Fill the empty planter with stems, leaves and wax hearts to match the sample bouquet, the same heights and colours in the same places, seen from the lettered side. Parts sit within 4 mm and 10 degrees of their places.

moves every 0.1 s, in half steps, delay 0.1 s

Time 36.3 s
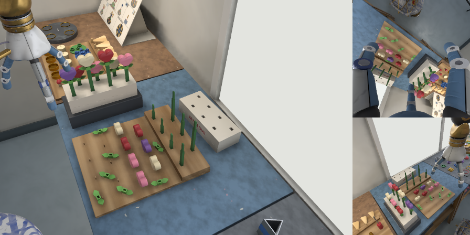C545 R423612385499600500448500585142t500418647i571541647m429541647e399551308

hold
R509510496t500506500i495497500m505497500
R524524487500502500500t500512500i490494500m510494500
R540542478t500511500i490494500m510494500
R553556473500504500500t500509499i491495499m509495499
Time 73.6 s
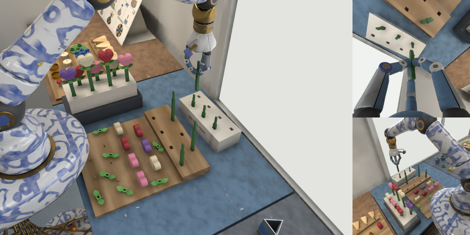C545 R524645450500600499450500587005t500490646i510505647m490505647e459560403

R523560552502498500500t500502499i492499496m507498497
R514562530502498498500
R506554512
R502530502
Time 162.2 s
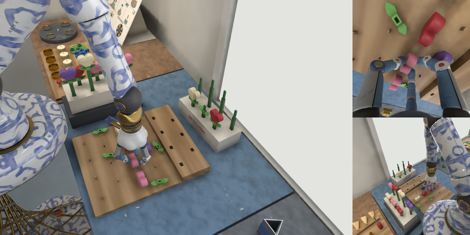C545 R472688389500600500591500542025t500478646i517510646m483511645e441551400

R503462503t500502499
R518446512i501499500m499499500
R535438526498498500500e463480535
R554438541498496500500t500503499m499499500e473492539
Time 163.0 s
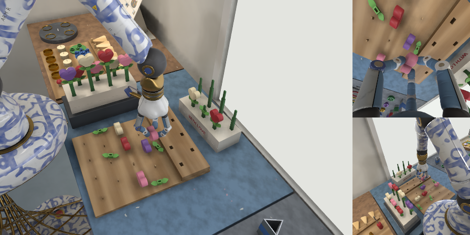C545 R489667402500600500589500545025t500478646i517510646m483510646e431547410

R577470559i501498500m499498500
R580472561500496498500
R580476561500496498500t500504499i500498500m500497500
R580480561500496498500
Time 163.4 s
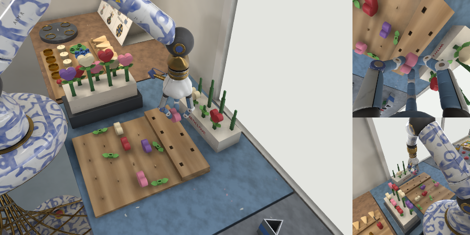C545 R507660416500600499588501548026t500477646i518510646m482510646e437554416

R580482561502496498500
R578488561502496498500t500503499i501499500m500499500
R575496556500496498500t500502499m499499500
R558508542
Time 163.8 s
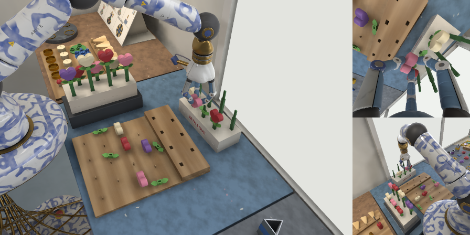C545 R524657429499600499586501550026t500477647i518510646m483510646e446567419

R535516526502498498500i501500500m499500500
R517512514
Rt500502500
Ri499499500m500499500
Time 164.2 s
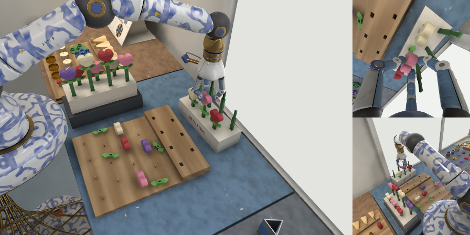C545 R531660434499600500586501551027t500477647i518511646m482511646e453579419

Rt500503499i498498499m501498499
Ri499499500
Rt500502499i500499500m500499500
R502498498
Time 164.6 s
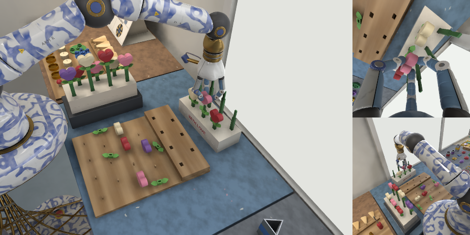C545 R531660435500600500586500551026t500478647i517511646m483511646e453579419

Ri501499500
R500498500t500501500m499500500
hold
hold
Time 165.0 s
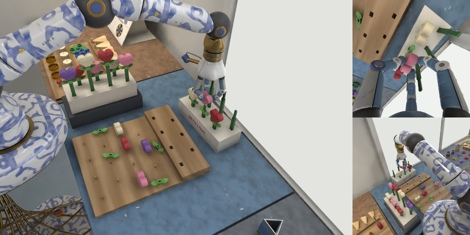C545 R531659434500600500586500551027t500477647i518511646m482511646e453579419

hold
R502508498500504502500
R504516499500508502500
R502518498500506502500
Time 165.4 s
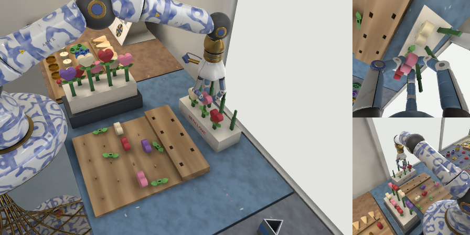C545 R532661434499600500587501550028t500477647i518511646m482512646e454580419

R500516500
R500518500
R500520500
R500518500
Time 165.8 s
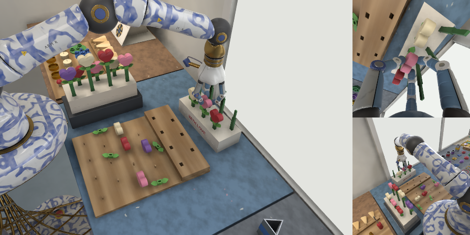C545 R532665434499600500588501548028t500477647i518511646m482512646e455583419

R500514500i501500500
R500508498
hold
R500500500
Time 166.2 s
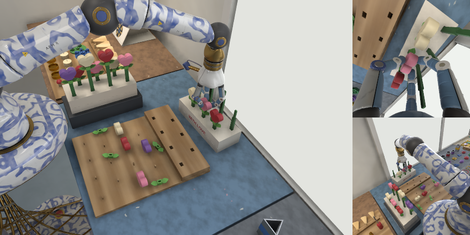C545 R532667434499600500588501548028t500477647i519511646m482512646e455584419

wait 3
Rt500500499i501500500m499500500
Rt500497499i504501500m496501500
Rt500494500i506503501m493503501
Rt500493500i507503500m493503500
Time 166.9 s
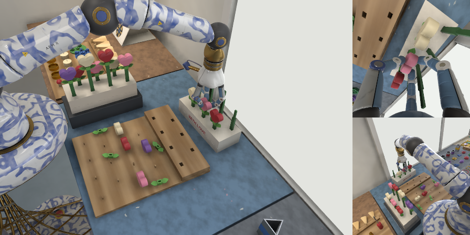C545 R532667434499600500588501548030t500476646i520512646m481512646e455584420

Ri505503500m495503500
hold
hold
hold
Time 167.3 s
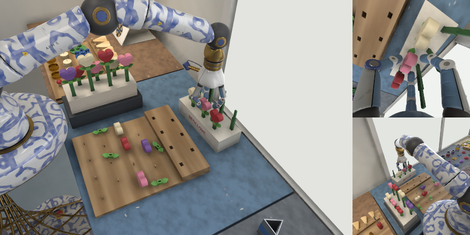C545 R532667434499600500588501548044t500470646i526515646m474515646e456584420

R498488500
R498470500e491486504
R485460493e480466508
R463458483500502500500
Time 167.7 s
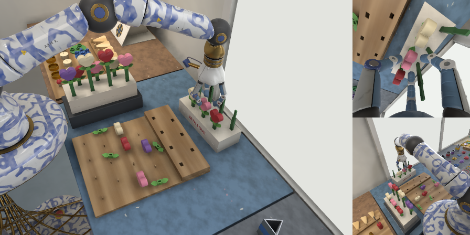C545 R531663434499600500588501548045t500470646i526515646m474515646e455582420

R437466469t500505500i496498500m504498500
R415482458500500500500
R404494453i496498500m504498500
R400504451t500503499i496498499m504498499
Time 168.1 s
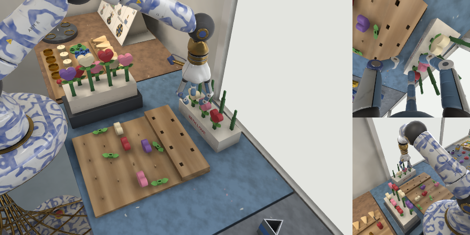C545 R516658427500600500588500547038t500474646i524514646m477514646e444565420

R400512451t500501500i499499500m501499500
R404516453t500503499i497498499m503498499
R404520453t500499501i500500501m499500501
R404524453500502502500e457462482
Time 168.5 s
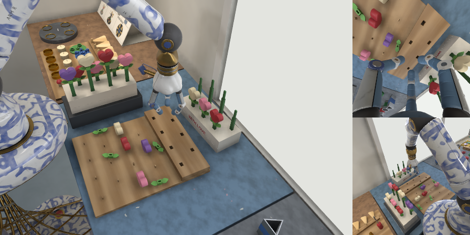C545 R495661416500600500588500547032t500476646i521512646m479512646e431550416

R406528454
R408532454
R408536454
R410540455500500500500
